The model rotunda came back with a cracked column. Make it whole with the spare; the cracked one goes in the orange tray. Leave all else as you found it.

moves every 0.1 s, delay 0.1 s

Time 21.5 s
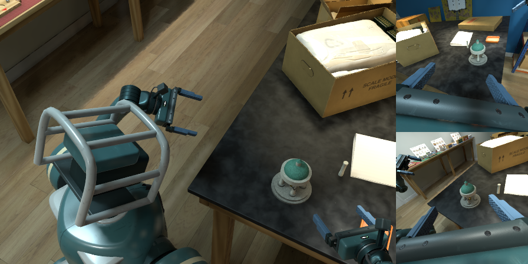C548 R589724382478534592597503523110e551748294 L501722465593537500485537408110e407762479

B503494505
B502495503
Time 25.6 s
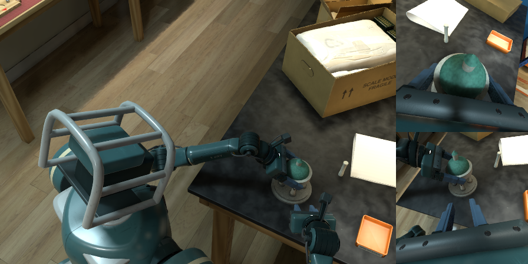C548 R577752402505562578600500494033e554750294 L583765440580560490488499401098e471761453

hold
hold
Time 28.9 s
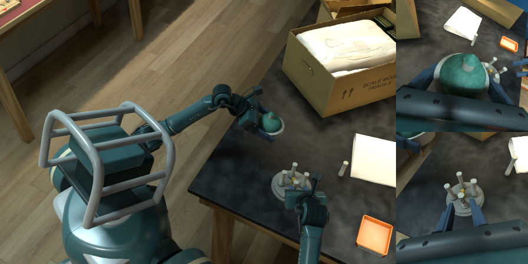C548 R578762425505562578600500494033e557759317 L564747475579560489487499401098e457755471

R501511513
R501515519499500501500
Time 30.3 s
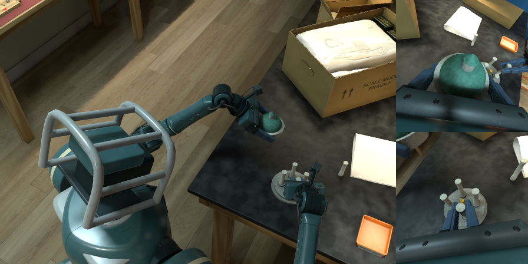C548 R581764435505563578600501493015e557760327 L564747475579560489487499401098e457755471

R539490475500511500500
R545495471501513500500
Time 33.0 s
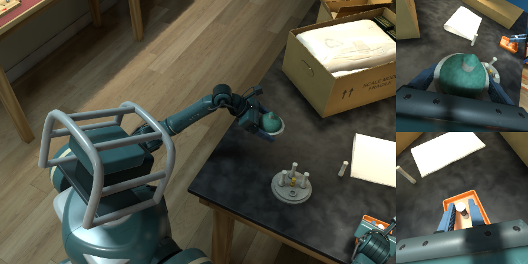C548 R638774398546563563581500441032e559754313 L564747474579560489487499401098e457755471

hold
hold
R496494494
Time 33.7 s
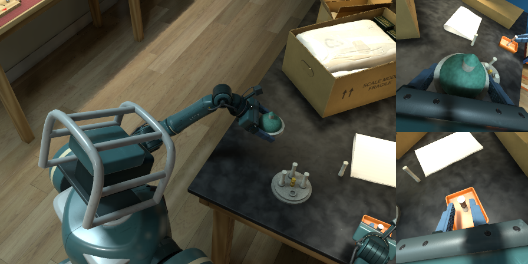C548 R633767392547562563580500441032e558753307 L564747474579560489487499401098e457755471

R483484509501499500500
R485490529501499499500
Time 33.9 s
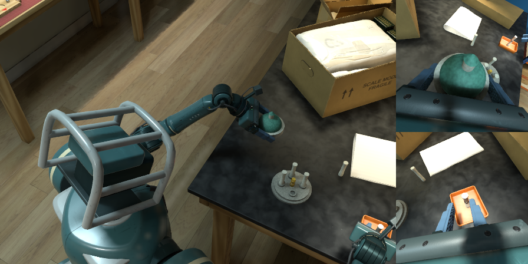C548 R629763391546562563581500441032e557752303 L564747474580560489487499401098e457755471

R486495543501498499500
R486497550
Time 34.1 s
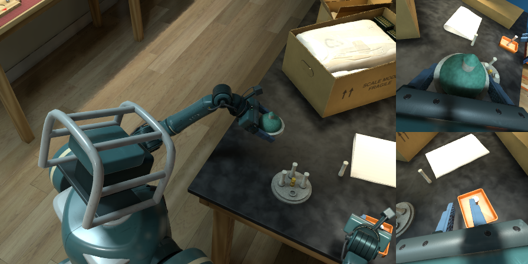C548 R626761399546561564581500442032e557753305 L564747474579560489487499401098e457755471

R486497551501499499500
R486497552502498499500
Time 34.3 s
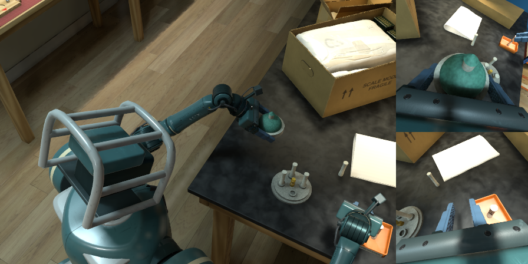C548 R623761410546561565582500443032e559754313 L564747475579560489487499401098e457755471

R487498552502498499500
R489499551502499499500
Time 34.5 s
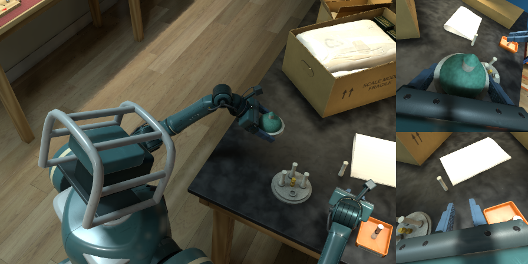C548 R620760421545560566583500444032e560755322 L564747474579560489487499401098e457755471

R491501550502499499500
R498507546
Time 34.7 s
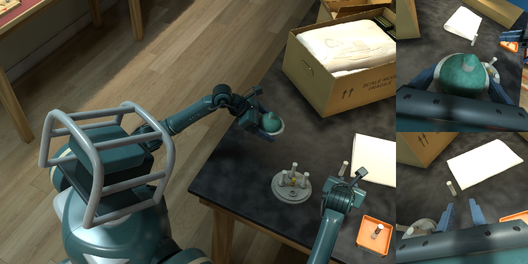C548 R618760432545559568583500445032e560755331 L564747474579560489487499401098e457755471

R505513539
R508514528
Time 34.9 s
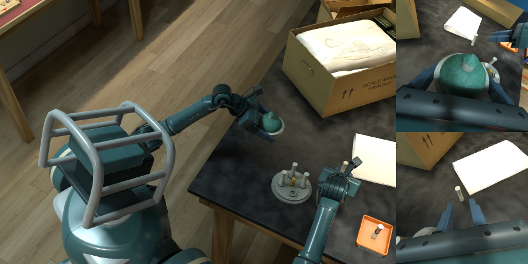C548 R618762442545558568584500445032e559754340 L564747475579560489487499401098e457755471

R508512518
R506507508
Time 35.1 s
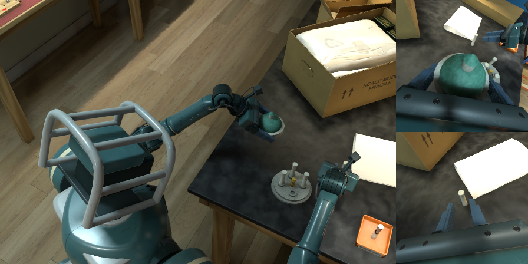C548 R620765447545558568584500445032e558753347 L564747475579560489487499401098e457755471

hold
hold
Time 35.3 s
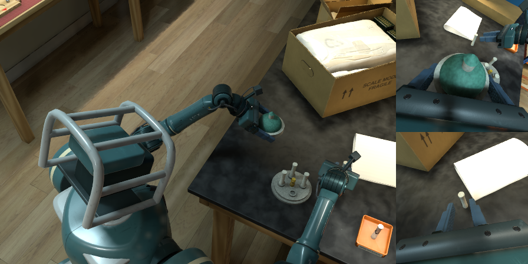C548 R621766449545558568584500445032e558752349 L564747475579560489487499401098e457755471

hold
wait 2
R504505506
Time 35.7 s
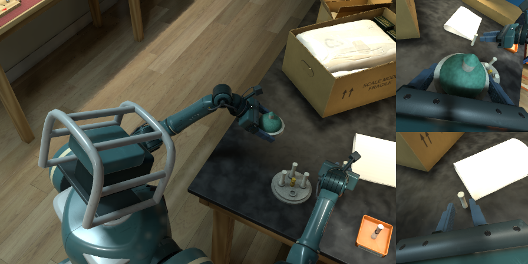C548 R621766449545558568583500445032e558752349 L564747474579560489487499401098e457755471

R508510512500499499500
R510514517
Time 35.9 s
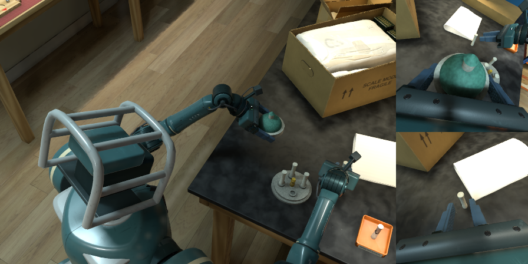C548 R622767449545558568583500445032e558752350 L564747474579560489487499401098e457755471

R511515518
R509512516
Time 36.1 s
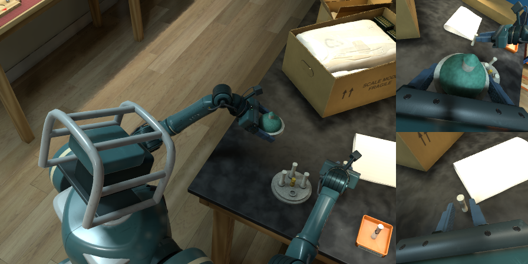C548 R624770453545558568584499446032e557750355 L564747475579560489487499401098e457755471

R507509512500501500468
R504504506
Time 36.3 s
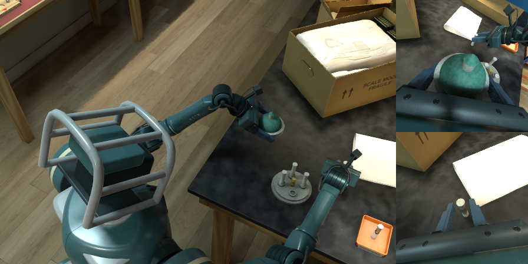C548 R626773457545558569584499446032e556747360 L564747475579560489487499401098e457755471

hold
hold
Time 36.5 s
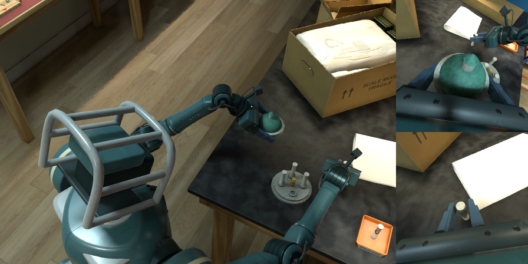C548 R627774458545558568584500445022e555746362 L564747475579560489487499401098e457755471

hold
hold
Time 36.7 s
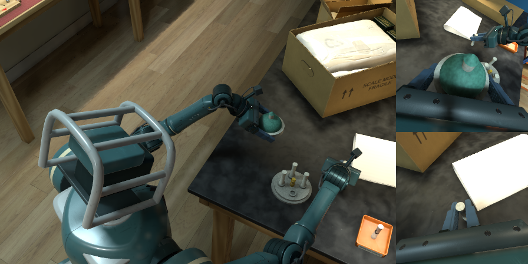C548 R627774458545558568584499445015e555746362 L564747474579560489487499401098e457755471

hold
R500490500
R500479500
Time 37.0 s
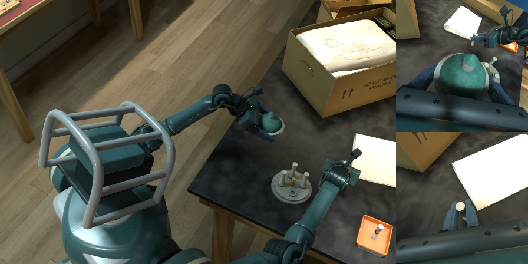C548 R627774458545558568584499445015e555746362 L564747474579560489487499401098e457755471

R499468499
R496462498
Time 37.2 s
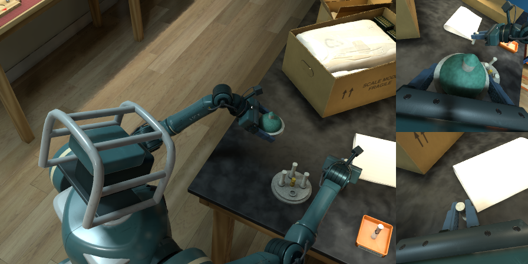C548 R627770458545558568583499445015e556745362 L564747475579560489487499401098e457755471

R490459496
R484461493500498500500e506499490
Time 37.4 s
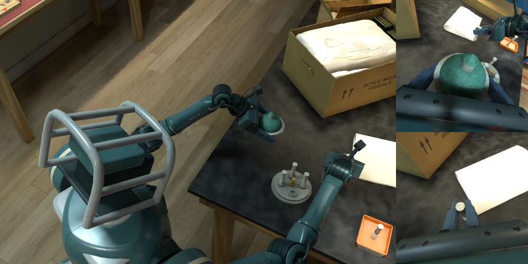C548 R627762458545558568583499445015e557743361 L564747474579560489487499401098e457755471

R476469490498493501500
R469476487496488501500
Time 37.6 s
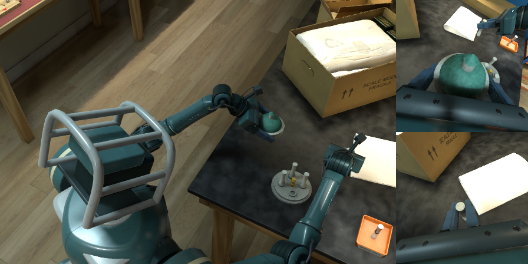C548 R623753456545558569584499446015e559742358 L564747474579560489487499401098e457755471

R460483484495484502500
R453490482495483502500
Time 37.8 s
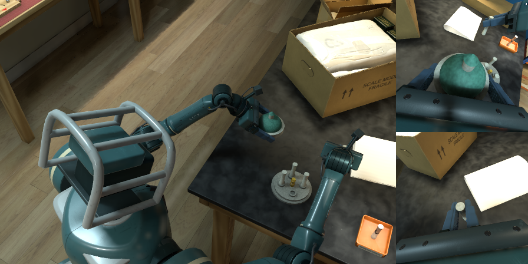C548 R617748454539560570588498453015e560743355 L564747475579560489487499401098e457755471

R450496480494483502500
R449501479494482502500
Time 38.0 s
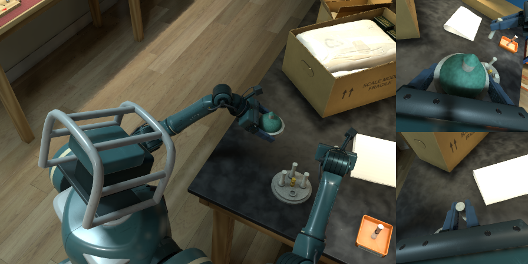C548 R607745450530563572593498464015e562744350 L564747474579560489487499401098e457755471

R452508480494482503500
R457514482495483503500
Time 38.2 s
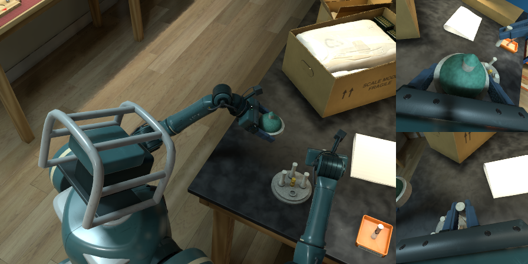C548 R596745445520566572597498476015e562746345 L564747475580560489487499401098e457755471

R467520486496488502500e495515487
R477525490497493501500
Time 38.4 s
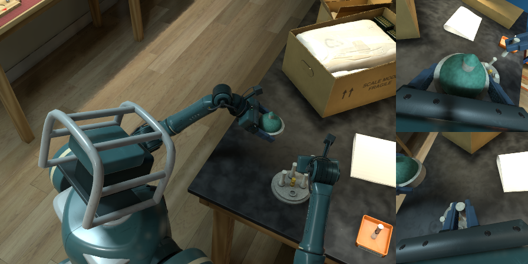C548 R587748441510569572599499488015e562748341 L564747474579560489487499401098e457755471

R485530494
R490532496
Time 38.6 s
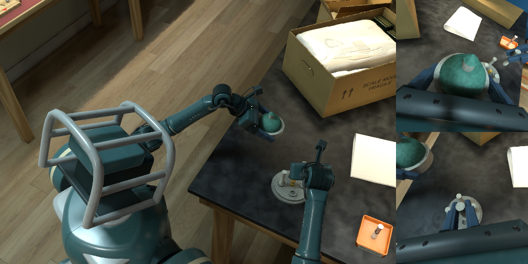C548 R581753439505571570600499493015e561752338 L564747474579560489487499401098e457755471

R495529498
R499523499
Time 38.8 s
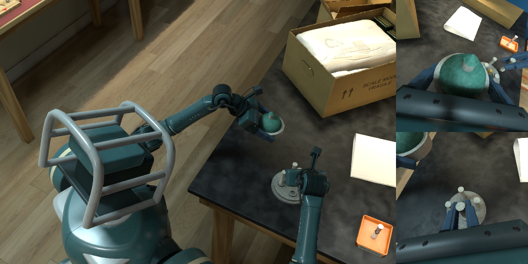C548 R579760438505571570600499494015e559755335 L564747474579560489487499401098e457755471

R500513500
hold
